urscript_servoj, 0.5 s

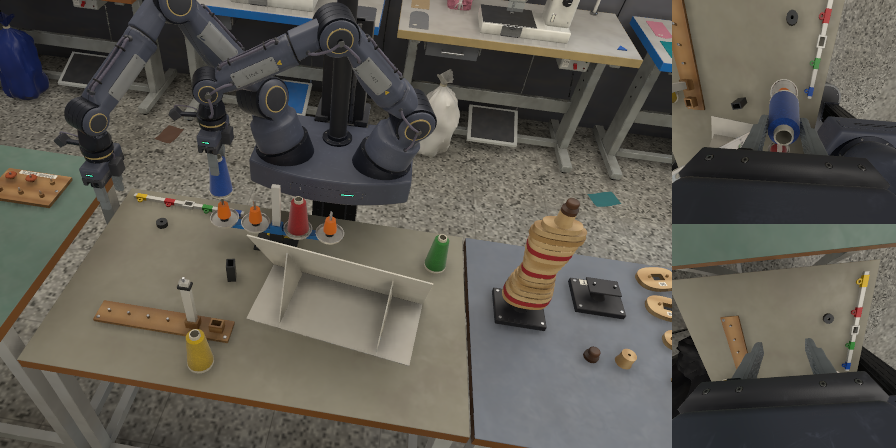R joints 35 21 -2 91 -19 57 -117, 395 -498 236, 0 0 -100, -100 0 0, 60. L joints -70 61 -3 71 -5 67 -19, 256 -276 263, 0 1 -100, -100 0 0, 44. Torso joints 569. Base. Camera 1260 121 1099, -71 -6 -70, -14 99 6
servoj([0.6042, 0.3744, -0.0290, 1.5874, -0.3252, 0.9932, -2.0446]) # right
rq_move(116) # right
servoj([-1.2232, 1.0634, -0.0513, 1.2381, -0.0934, 1.1722, -0.3281]) # left
rq_move(153) # left
set_torso([0.569])
set_base([0.000, 0.000, 0.0000])

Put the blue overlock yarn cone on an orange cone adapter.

servoj([-1.2258, 1.0711, -0.0587, 1.2551, -0.0875, 1.1465, -0.3314]) # left
rq_move(197) # left
set_base([0.000, 0.000, -0.0002])
